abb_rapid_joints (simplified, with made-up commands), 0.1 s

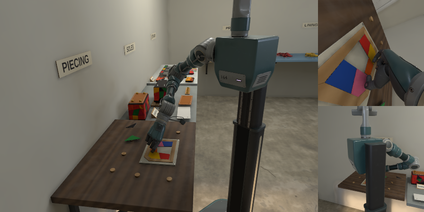R joints -20 60 -25 123 8 -36 8, 367 -234 830, 30 -28 -91, 70 72 1, 30, tips 15 16 107, 16 77 107, 7 45 67, -9 41 59, -22 40 54. Torso joints 794. Base. Camera 885 589 1446, -53 -77 -36, -81 58 -4
MoveAbsJ [-20.4,60.4,-24.8,123.3,7.7,-36.0,8.1], v10, fine, tool0;
g_MoveTo 29.7;
Set_thumb [15.3,16.2,106.8];
Set_index [16.3,77.3,107.4];
Set_middle [6.6,44.6,66.7];
Set_ring [-9.5,40.9,59.0];
Set_little [-21.7,39.6,54.1];
Set_torso [794.4];
Set_base [0.0,0.0,0.0];

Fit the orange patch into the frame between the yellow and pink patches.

MoveAbsJ [-20.5,60.9,-24.5,123.9,8.0,-36.4,8.3], v30, fine, tool0;
g_MoveTo 29.9;
Set_thumb [16.0,15.7,107.4];
Set_index [16.3,77.4,107.5];
Set_middle [6.6,44.1,67.1];
Set_ring [-9.5,41.0,58.9];
Set_little [-21.4,39.8,54.9];
Set_base [0.1,0.0,0.0];
